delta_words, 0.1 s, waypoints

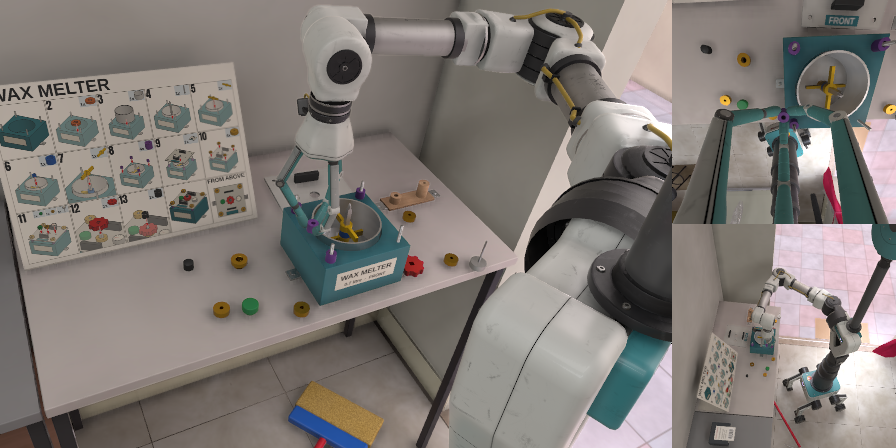R 41 609 731, -1 100 0, 100 1 -7, 12, tips 0 -12 198, 9 6 199, -13 7 199. Base. Camera 753, 8 64 77, 99 -13 0

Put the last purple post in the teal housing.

R right 94 up 10 away 22 tipaway 0 close 12t500510497i487494495m515491494 B500500500
